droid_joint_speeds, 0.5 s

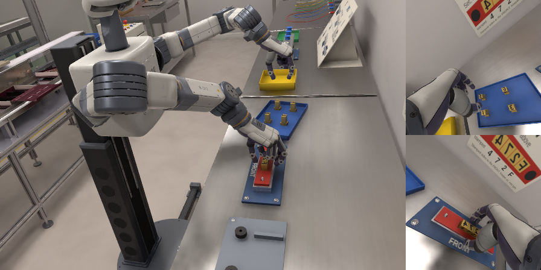R joints -57 140 48 122 60 -56 93, 524 -161 47, -1 -1 -100, 100 -1 -1, 45, tips 15 17 125, 24 77 126, 7 77 125, -10 40 65, -21 39 58. L joints 100 51 -83 116 68 -85 65, 542 177 161, 0 0 -100, -100 1 0, 22, tips 15 -21 124, 15 -73 125, 6 -43 74, -10 -40 66, -21 -39 60. Torso joints 653. Base. Camera 639 -942 612, -30 81 -51, 95 27 -14

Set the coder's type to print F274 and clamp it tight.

[0.28, -0.05, 0.13, -0.04, 0.45, -0.10, -0.33, 0.53, 0.000, 0.000, 0.000, 0.000, 0.000, 0.000, 0.000, 0.000, 0.000, 0.000, 0.000, 0.000, -0.001, 0.000, 0.002, 0.00, 0.00, 0.00, 0.00, 0.00, 0.00, 0.00, 0.77, 0.000, 0.000, 0.000, 0.000, 0.000, 0.000, 0.000, 0.000, 0.000, 0.000, 0.000, 0.000, 0.000, 0.000, 0.000, -0.002, 0.000, 0.000, 0.000]
